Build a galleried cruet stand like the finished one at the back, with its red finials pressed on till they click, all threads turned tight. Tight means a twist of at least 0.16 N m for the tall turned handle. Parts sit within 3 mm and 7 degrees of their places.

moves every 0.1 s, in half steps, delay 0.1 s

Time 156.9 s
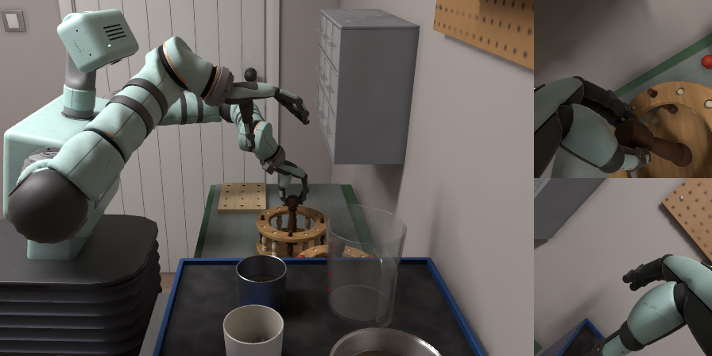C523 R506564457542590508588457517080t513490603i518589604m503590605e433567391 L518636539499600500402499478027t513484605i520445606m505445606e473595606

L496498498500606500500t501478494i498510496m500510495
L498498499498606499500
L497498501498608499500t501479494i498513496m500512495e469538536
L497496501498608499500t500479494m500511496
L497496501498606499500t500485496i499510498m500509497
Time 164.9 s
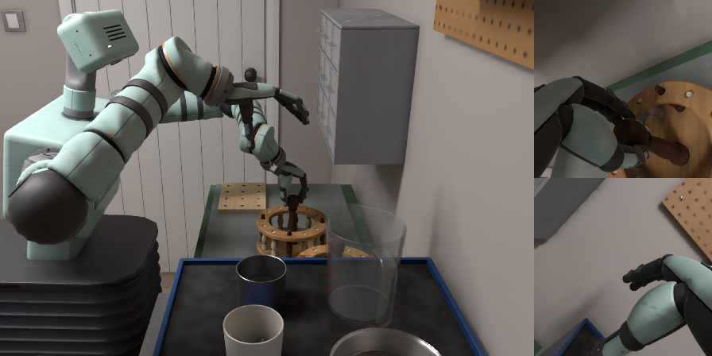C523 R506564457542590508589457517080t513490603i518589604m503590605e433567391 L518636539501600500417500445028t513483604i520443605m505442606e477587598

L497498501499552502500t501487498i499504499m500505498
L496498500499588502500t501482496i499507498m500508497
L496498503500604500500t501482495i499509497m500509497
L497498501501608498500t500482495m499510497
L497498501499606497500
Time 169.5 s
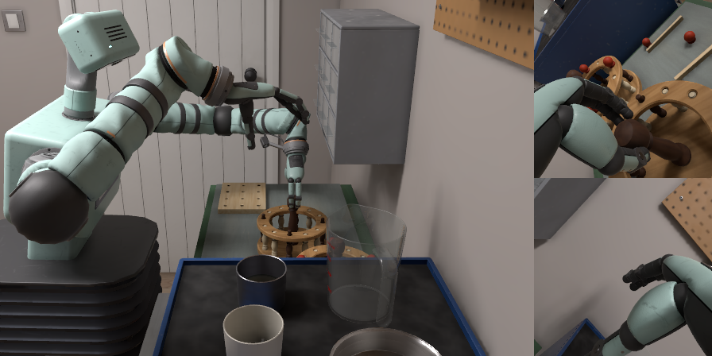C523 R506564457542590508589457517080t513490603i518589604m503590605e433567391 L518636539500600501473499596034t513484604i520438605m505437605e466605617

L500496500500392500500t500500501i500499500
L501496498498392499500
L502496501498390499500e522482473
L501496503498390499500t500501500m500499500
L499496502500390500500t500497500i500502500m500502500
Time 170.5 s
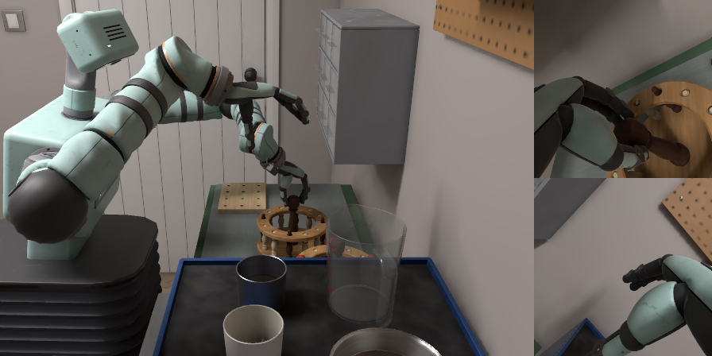C523 R506564457542590508588457517080t513490603i518589604m503590605e433567391 L518636539501600500416500446029t512482605i520441605m505441605e477586598

L496498503500514500500i500504501m500499500
L497498501499554502500i500502500
L497498501499588502500t500491498i500503499m500505498
L496498503500602500500t501483496i499506497m500509497
L497498501501608498500t502478494i499509497m499512496
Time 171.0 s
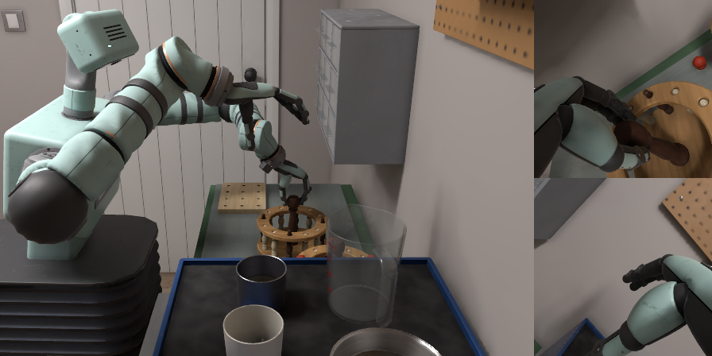C523 R506564457542590509588457517080t513490603i518589604m503590605e433567391 L518636539499600500401499487026t513482604i520444605m506442605e471597610

L497496501499608497500
L497496501498606499500t500480495
L500496500498608499500
L500496500498608499500t499485496i499507498m500508497
L499496502498606499500t500495499i500502500m500502500
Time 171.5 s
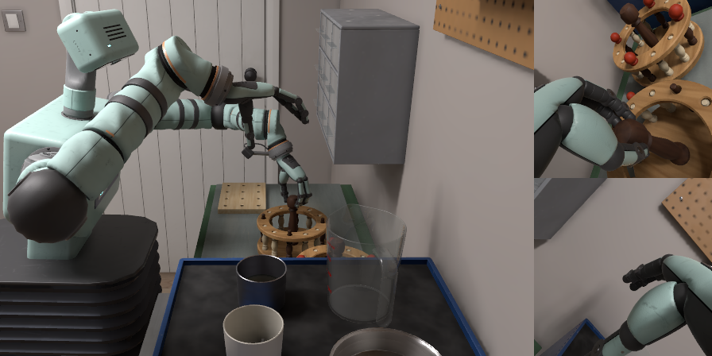C523 R506564457543590508588457517080t513490603i518589604m503590605e433567391 L518636539500600501437499578024t514480604i520444605m505443605e465603618

L498496499497600501500t500501500i500499500m500499500
L498496499497572501500i500498500m500498500
Lt499501500i500498500m500498500
L498496499500470500500t499501500i500497500m500497500e493504510
L499496502500418500500t499503500i500496500m500496500
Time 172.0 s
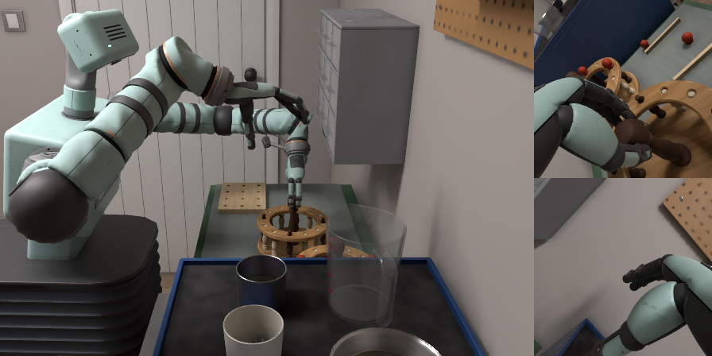C523 R506564457542590508589457517080t513490603i518589604m503590605e433567391 L518636538500600500490500599029t515483605i520442605m505441605e467605614

L497496501500396500500i500497500
L497496501500392500500i500497500m500497500e494478513
L499498502500390500500t499500500
L500498500498390499500i500498500
L500498500498390499500t499499500
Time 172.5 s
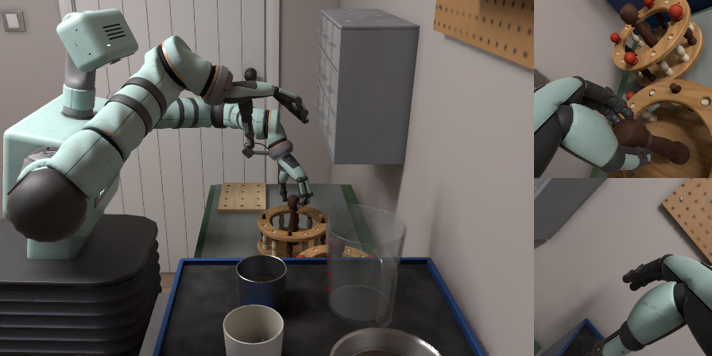C523 R505564457543590508588457517080t513490603i518589604m503590605e433567391 L518636539499600500411499546036t514486605i520438605m505437605e467599616

L499496502500390500500t499496500i500503500m501503500
L499496502502390501500t499494500i500505500m501505500
L499496502503396499500
L499494502503428499500t499495500i500505500m500505500
L496494503503464499500t500500499i500505500m499500500
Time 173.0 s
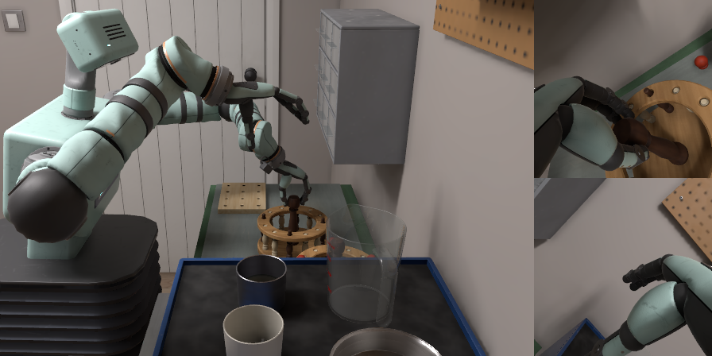C523 R506564457542590508589457517080t513490603i518589604m503590605e433567391 L518636539500600499412500452028t512482605i520441605m506441606e476587599

L496496503502490501500t501498500i499500500m500501500
L498496504500514500500t502490498i499503499m500504498
L497498501499554502500t502483496i499505498m500507497
L497498501499588502500t502486497
L497496501500602500500t501485496i499507498m500507498
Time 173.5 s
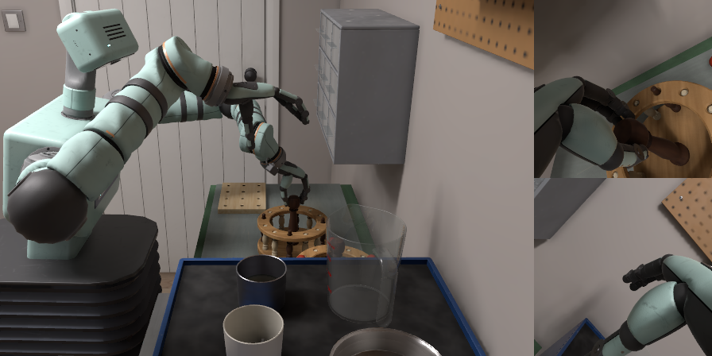C523 R506564457542590509588457517080t513490603i518589604m503590605e433567391 L518636539499600500405499469025t513480604i520442605m505442605e473593606

L497496501501606498500t501484496m500508498
L498496499498606499500t500482495i499509498m500509497
L498496499498606499500t500480494m500510497
L498496499498606499500i499509498
L498496499498606499500t500484496i499507499m500507498
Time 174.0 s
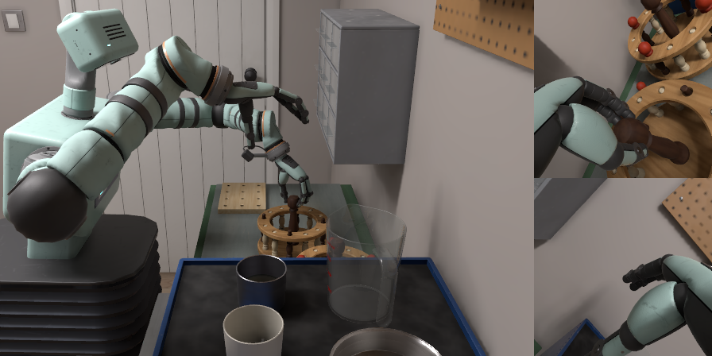C523 R506564457542590508588457517080t513490603i518589604m503590605e433567390 L518636539500600501423499564025t513480604i520443605m505442605e465602618

L498496499500606500500t500495499i499502499m500502499
L498496499500600500500t500501500i500499500m500499500
L496496498498572499500t500501500i500498500m500499500
Lt500501500i500498500m500498500
L497498501503470499500t500501500i500497500m500497500e493504510
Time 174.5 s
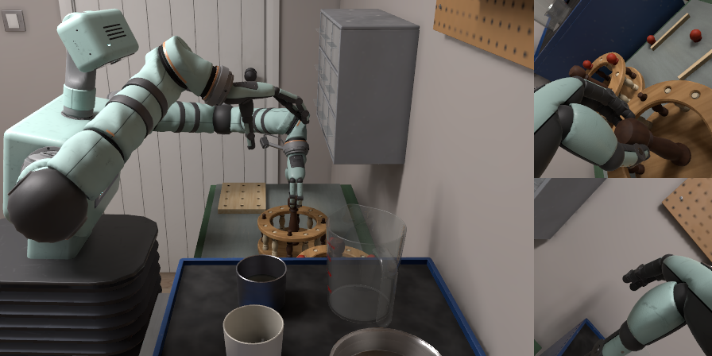C523 R506564457542590508589457517080t513490603i518589604m503590605e433567391 L518636538500600499493501600029t514483605i520442605m505441605e468605613

L499498502502418501500t500503500i500496500m500496500
L497498501500396500500i500497500
L497496501500392500500
L497496501500390500500t499501500i500499500m500499500
L499498502500390500500i500499500e522482473
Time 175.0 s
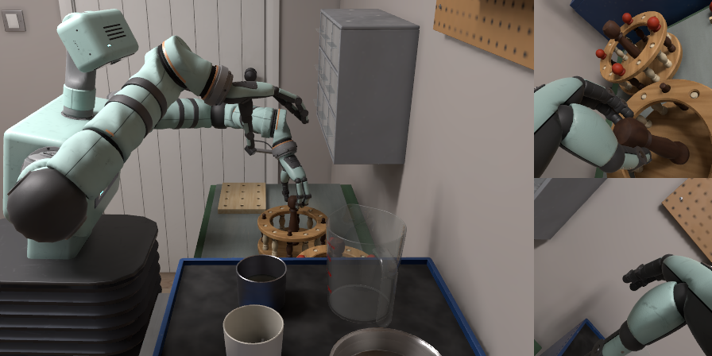C523 R505564457543590508588457517080t513490603i518589604m503590605e433567391 L518636539499600501423499564036t514485605i520438605m505437605e466599618

L500498500498390499500t499500500
L499496502501390498500t500496500i500502500m500503500
L499496502503390499500t500494500i500505500m500505500
L499494502503396499500t500494500m500505500
L497494501503428499500t500494500i500505500m500505500
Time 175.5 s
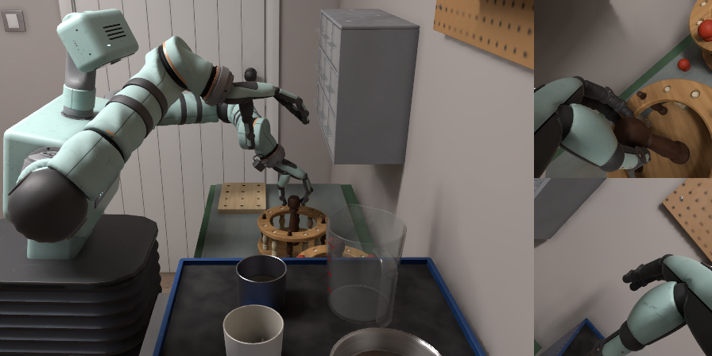C523 R506564457542590508589457517080t513490603i518589604m503590605e433567391 L518636539500600499406500466030t513482605i520440605m505440605e476589601

L497496501502464501500t500499500i500505500m500505500
L498496504500492500500t500498499i499500500m500501499
L498496504500514500500t501490498i499503499m500505498
L497498501499552502500t502481495i499506498m500507497
L497498501499588502500t502477493i499509497m500510496
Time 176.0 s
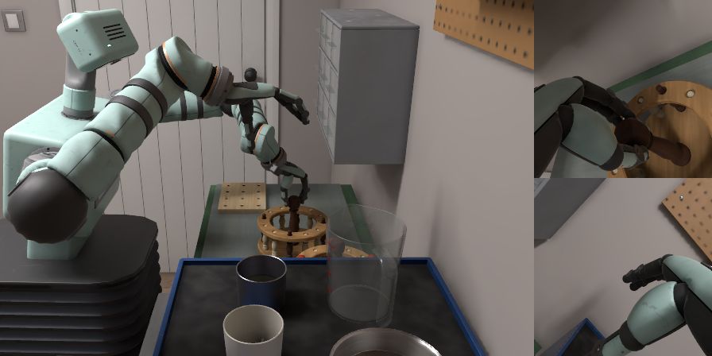C523 R506564457542590508588457517080t513490603i518589604m503590605e433567391 L518636539500600500412500453026t513481605i520442605m505442605e475590602

L496498503500604500500
L497498501499606497500i499510497m499511496
L498496499499606497500i499510498
L498496499500606500500
L498496499500606500500
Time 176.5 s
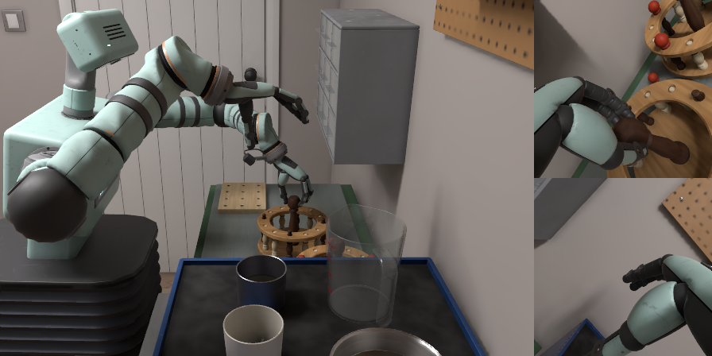C523 R506564457542590508588457517080t513490603i518589604m503590605e433567390 L518636539500600501412499547024t514479604i520443605m505442605e466601618

L498496499497606501500t500484496i499507498m500508497
L498496499497606501500t500494499i500502499m500503499
L496496498498602499500t500501500i500499500m500499500
L496496498498572499500i500498500m500498500
L496496498500538500500t500501500i500498500m500498500
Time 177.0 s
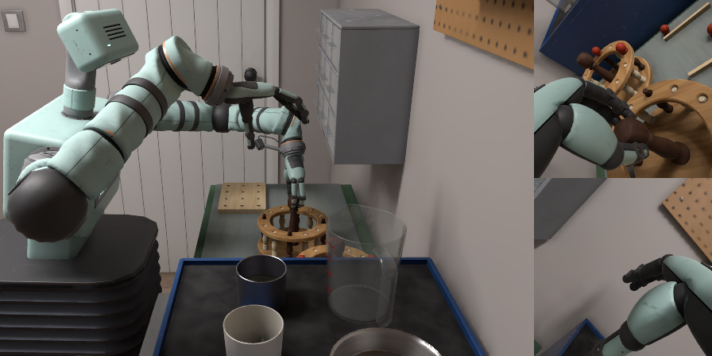C523 R506564457542590508588457517080t513490603i518589604m503590605e433567391 L518636539500600500487500599027t514482605i520442605m504442605e468605613

Lt499501500i500497500m500497500
L497498501500504500500t499504499i500496500m500496500
Lt498503499
Lm501498500
L498496499500492500500
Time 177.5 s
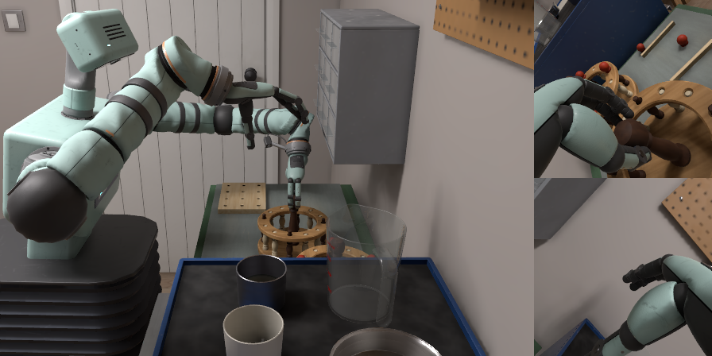C523 R506564457542590508588457517080t513490603i518589604m503590605e433567391 L518636538500600499498501600036t513485604i520437605m504437605e469605612

L498496499502454501500
L499498502502412501500t500499500i500499500e481490535
L499496502501394498500
L500496500498392499500
L500496500498392499500
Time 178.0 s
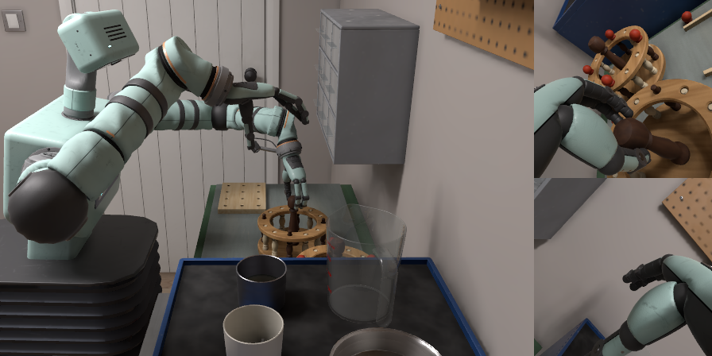C523 R505564457542590508588457517080t513490603i518589604m503590605e433567391 L518636538500600501437499578036t513485604i520436605m505437605e466600619

L500498500500392500500e523482471
L500496500500390500500
L499496502500390500500t500498500i500503500m500503500
L499496502500390500500t500496500i500505500m500505500
L499496502503396499500t500496500
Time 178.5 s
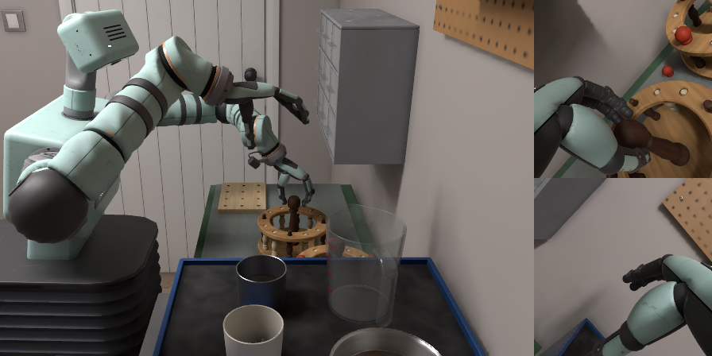C523 R506564457542590508589457517080t513490603i518589604m503590605e433567391 L518636538499600499401499486034t513484604i520437605m505438605e474591606

L497496501503428499500t500496500i500505500m500505500
L497494501503464499500t500501500i500505500m500505500
L498496504500490500500m500500499
L498498504500514500500i500505500m500500499
L497498501499554502500t500495500i499501500m500503499
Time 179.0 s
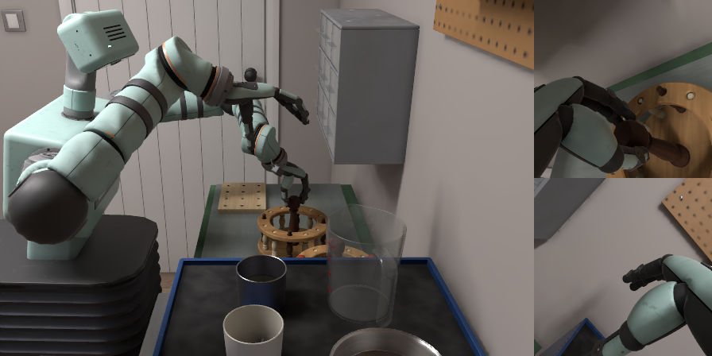C523 R506564457542590508589457517080t513490603i518589604m503590605e433567391 L519636539501600500416500446029t513484604i521444605m505442605e477586598

L496498500499588502500t501487498i499504499m500507499
L496498503500602500500t501481495i498507497m500510497
L497498501501606498500t501481495i499510497m499511497
L497498501499608497500t500480495i499511497m499512496
L497496501498608499500
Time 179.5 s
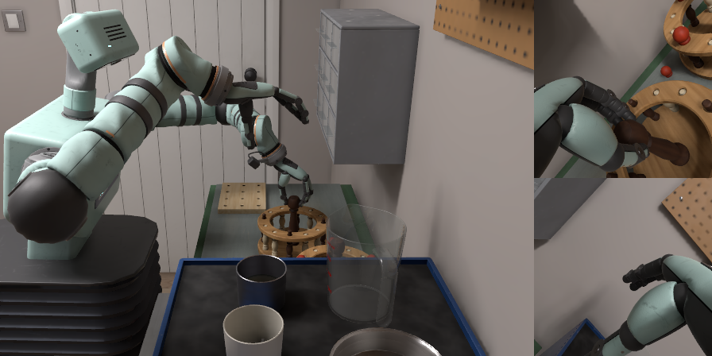C523 R505564457543590508588457517080t513490603i518589604m503590605e433567391 L518636538500600501404499528024t514481604i520445605m505443605e468599616

L499496502500606500500m500511496
L499498502498606499500t499485496i499507498m500508497
L499498502497606501500t499495499i499502499m500503499
L498496499497600501500t500500499i500499500m500499500
L499496497498570499500t500501500i500498500m500498500
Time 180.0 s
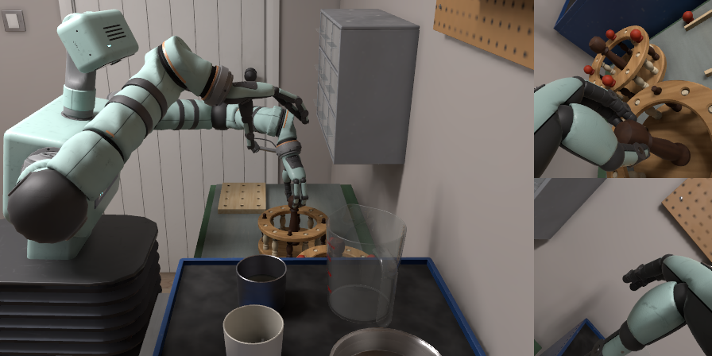C523 R505564457543590508588457517080t513490603i518589604m503590605e433567391 L518636538500600501472499596025t515482605i520445605m505444605e467604615

L498496499498530499500t499501500i500498500m500497500
L498496499500470500500t499501500i500497500m500497500
L499498502501418503500t498503500i500494500m500494500e481492531
L497496501499396502500t498503500i500494500
L497496501498392499500t498502500
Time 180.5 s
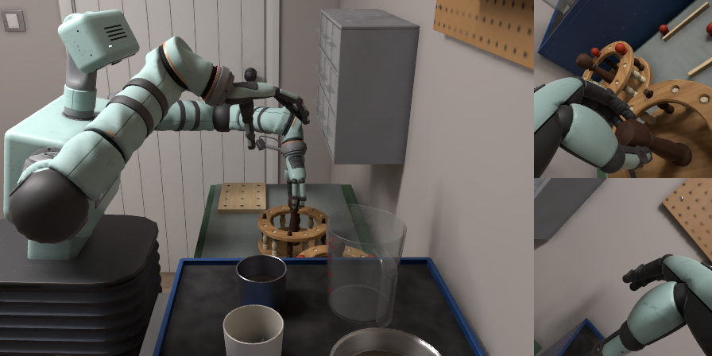C523 R506564457542590508588457517080t513490603i518589604m503590605e433567391 L518636538499600501455499589034t514486605i520440605m505439605e466601618

L499496502498392499500t499499500
L500496500500390500500
L500498500500390500500
L500496500501390498500t500496500i500503500m500503500
L499496502500390500500t500494500i500505500m500505500
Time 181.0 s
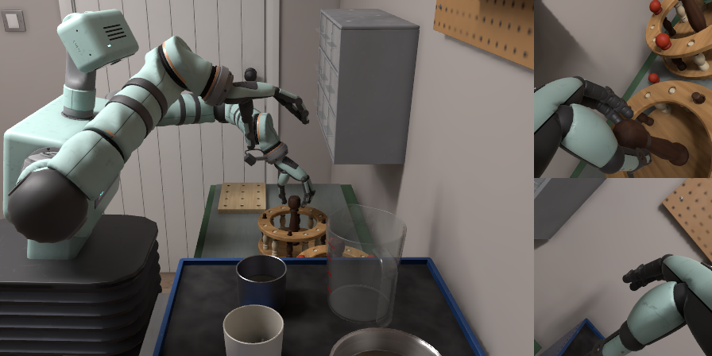C523 R506564457542590508589457517080t513490603i518589604m503590605e433567391 L518636538499600499400499507036t513485605i520437605m505436605e472593610

L498496504500396500500
L497496501503428499500t500495500i500505500m500505500
L497494501503464499500t500501500i500505500m500505500
L498496504502490501500t500499500i499501500m500501500
L496496503501514503500t500492498i499503499m500504498
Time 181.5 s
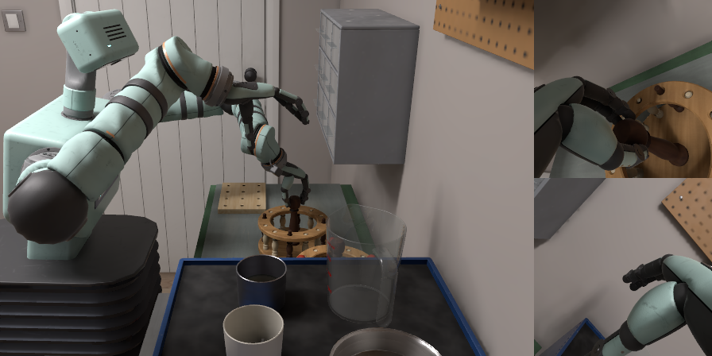C523 R506564457542590508589457517080t513490603i518589604m503590605e433567391 L519636538501600500417501444028t513482605i521443606m505441606e477584597

L496498500499554502500t501484496i499505498m500506497
L497498501498588499500m500507497
L496496503498602499500t501484496i499507498m500508497
L497496501500606500500t501483495i499507498m500509497
L500498500501606498500t500481494i498508498m500510496
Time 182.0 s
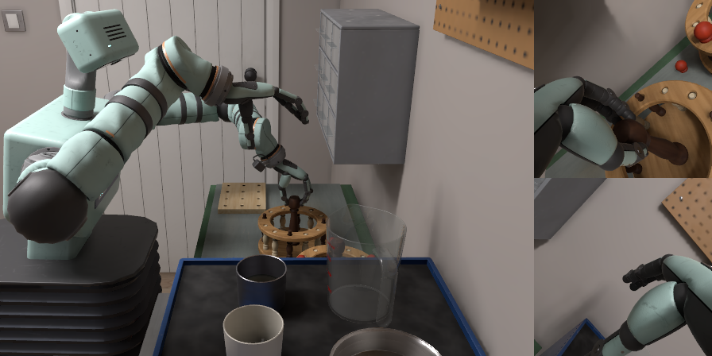C523 R505564457543590508588457517080t513490603i518589604m503590605e433567391 L518636538499600500400499508025t514479604i520444605m505441605e470596613

L500496500498606499500
L498496499498606499500
L500496500498606499500t500486497i499506499m500507498
L500496500497606501500t500495499i500502499m500502499e510528478
L498496499497600501500t500501500i500499500m500499500
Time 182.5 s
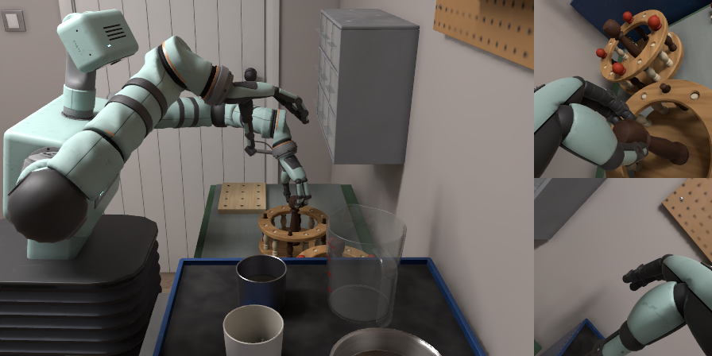C523 R506564457543590508588457517080t513490603i518589604m503590605e433567391 L518636538500600501454499589025t514479604i520444605m505441605e466603617

L497496496498572499500t500501500
L497496496498532499500t499501500i500498500m500498500
L496496498499474502500t499501500i500497500m500497500
L498496499501428503500t499501499i500496500m500497500
L497496501500408500500t499501499
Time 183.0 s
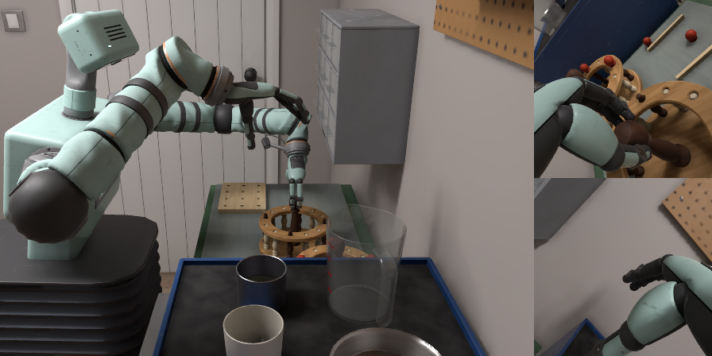C523 R506564457542590508588457517080t513490603i518589604m503590605e433567391 L518636538500600500476500597031t514483605i520441605m505439605e467602616

L497498501500404500500e491480518
L499498502498404499500t499501500i500498500m500499500
L500496500498404499500t499498500i500502500m500502500
L500496500500404500500t499496500i500504500m500504500
L499496502500410500500i500504500
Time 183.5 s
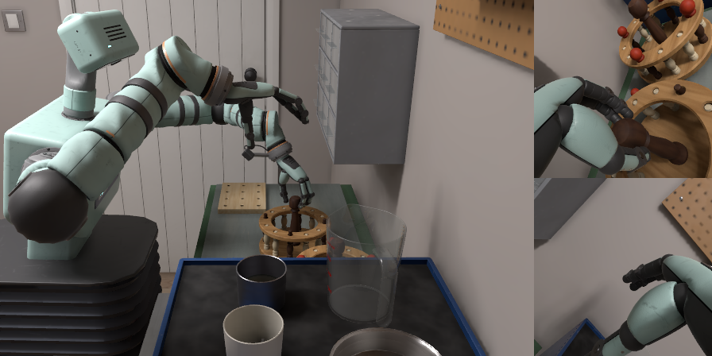C523 R506564457542590508589457517080t513490603i518589604m503590605e433567391 L518636538500600500409500541033t513484604i520439605m505438605e468596616

L499496502500436500500t499496500i500503500m500499500
L497496501501466498500t500497501i500499500
L496496503500490500500t500501500i500499500m500501500
L497496501500514500500t501495499i500503499m500505499
L497498501500548500500t501491498i499506499m500507499
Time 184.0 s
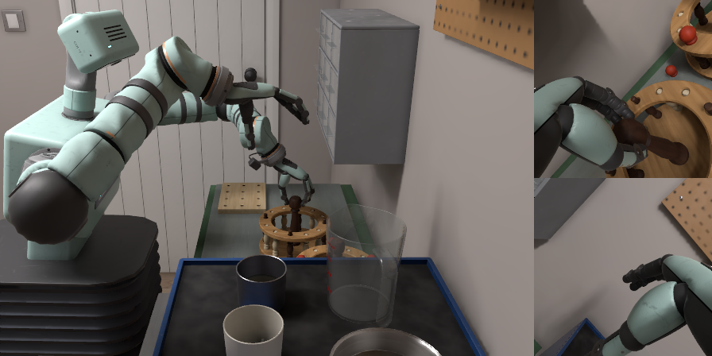C523 R506564457542590508588457517080t513490603i518589604m503590605e433567391 L518636538500600500400500504029t513480604i520440605m505438605e471594612

L497498501500576500500t501493499i499505500m500505499
L497498501500590500500t500492498i499504499m500505498
L497498501500592500500t500490497i500505499m500506498
L497498501498592499500t500487497i500506499
L497496501498592499500t500490498i500504499m500505499e502528492
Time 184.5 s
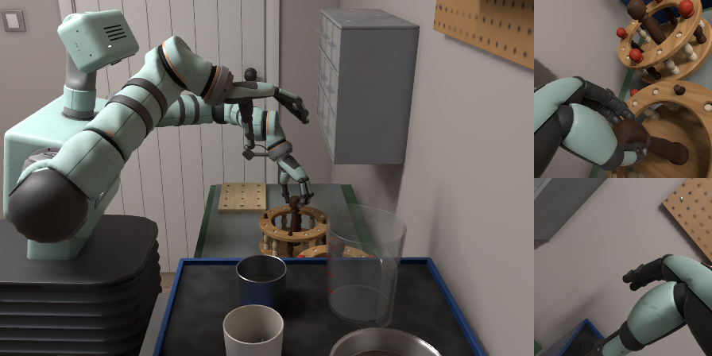C523 R506564457542590508588457517080t513490603i518589604m503590605e433567391 L518636538500600501430499571025t514479604i520443605m505441605e466599619

L498496499500592500500t500497500i499501500m500501500
L499498497500588500500t500501500i499499500m500499500
L497498496498562499500t500501500i499497500m500498500
L496498498501534498500t499501500i500496500m500497500
L497498501503516499500t498501500i500496500m500497500
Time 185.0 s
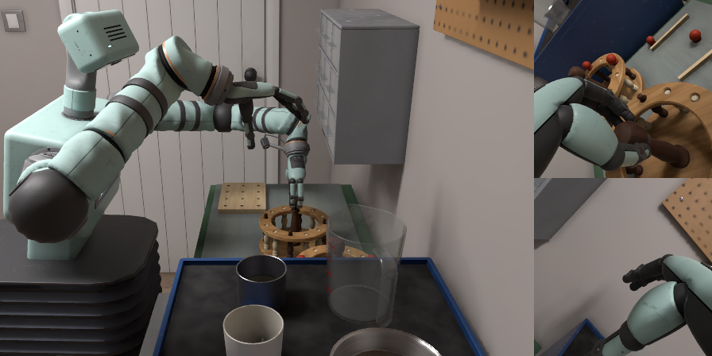C523 R506564457542590508588457517080t513490603i518589604m503590605e434567391 L518636538500600499493501600029t515482604i519442605m505440605e469603613

hold
hold
Lt498500499
Lt498501499i500498500m500498500
L502498501t498503499i500497500m500497500
L506498501500492500500t498501500i500499500m500499500
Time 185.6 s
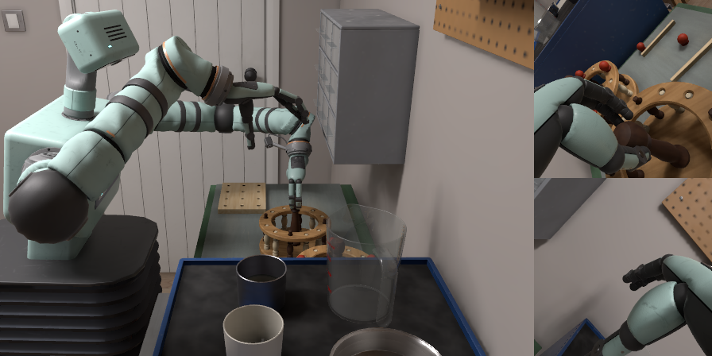C523 R506564457542590508588457517080t513490603i518589604m503590605e433567391 L518636538500600500498500600035t513484604i519438605m505437605e469603612

L504498500500456500500t499500500
L501498503500418500500
L498496504500402500500t501499500i501500500m501501500
L497496501500398500500e493476514
L497496501500396500500
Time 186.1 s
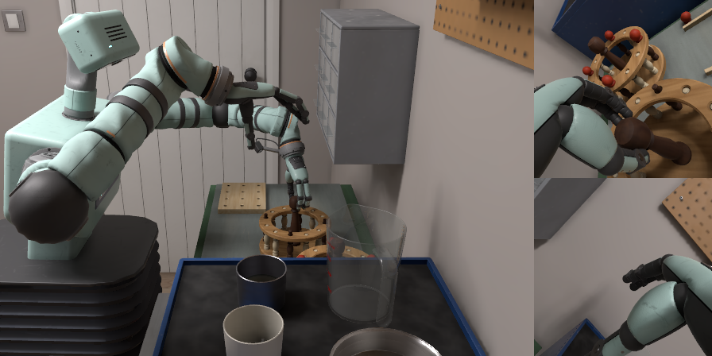C523 R505564457543590508588457517080t513490603i518589604m503590605e433567391 L519637538499600501440499580036t512485604i520437605m505436605e466598618

L500496500499396497500
L500498500499396497500
L499498502500396500500t500498500i500502500m500502500
L499496502500396500500t500496500i500504500m500505500
L499496502500402500500i500504500
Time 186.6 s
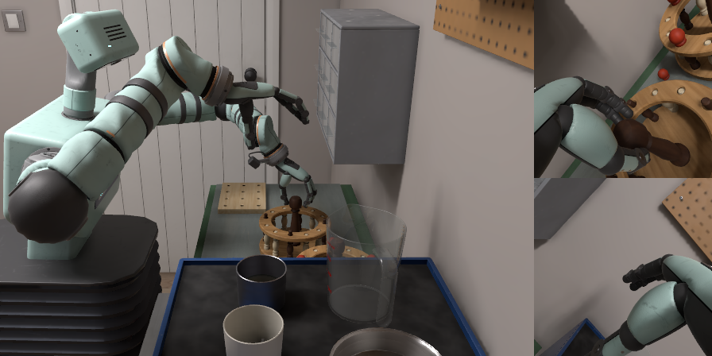C523 R506564457542590508589457517080t513490603i518589604m503590605e433567391 L519637538500600499400500494034t513484604i520437605m506437605e473590607

L497496501502432501500t500501500i500504500m500504500
L497496501502464501500i500504500m500504500
L498496504502492501500i500504500m500504500
L498496504500514500500i500504500m500499500
L497498501500550500500i500504500
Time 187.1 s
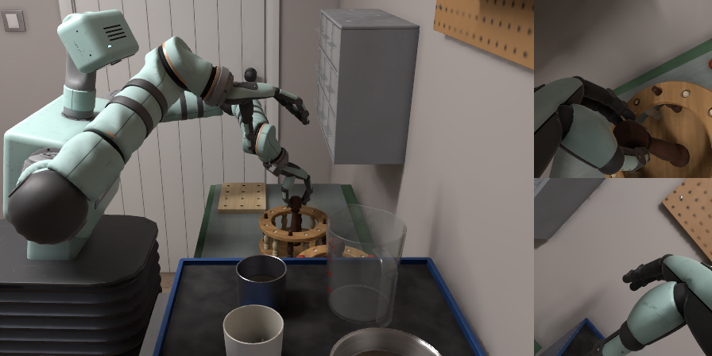C523 R506564457542590508589457517080t513490603i518589604m503590605e433567391 L520636538500600500410500456029t513485604i520444605m506443605e476586601

L496498500500580500500i500504500m500498500
L495498502500594500500t500496500i499501500m500503500
L497498501500598500500t501488498i499504498m499507498
L497496501498598499500t501481496i498508497m499510497
L497496501498598499500t501481496i499510497m499509497
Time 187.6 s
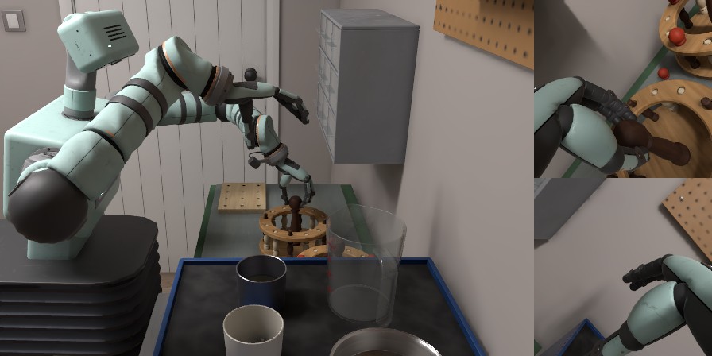C523 R506564457542590508588457517080t513490603i518589604m503590605e433567391 L519637538499600501405499532026t513482604i520445605m505443605e468596616

L499496502498598499500t500481495i499511497m500510497
L499496502498598499500t500486497i499508498m500507498
L500496500498598499500t500495499i499502499m500502499
L498496499497594501500t500501500i499499500m500499500
L498496499497566501500i500498500m500498500
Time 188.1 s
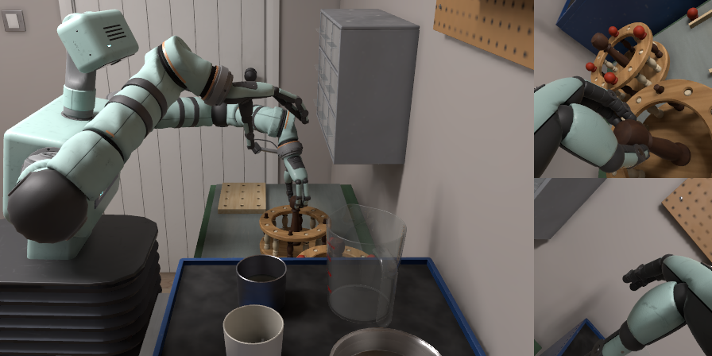C523 R506564457543590508588457517080t513490603i518589604m503590605e433567391 L519637538500600501468500595026t515482604i520445605m505444605e468601615

L498496499498536499500t499502500i500498500m500497500
L498496499500516500500t499502500i500497500m500497500
Lt498502500i500497500m500497500
hold
hold
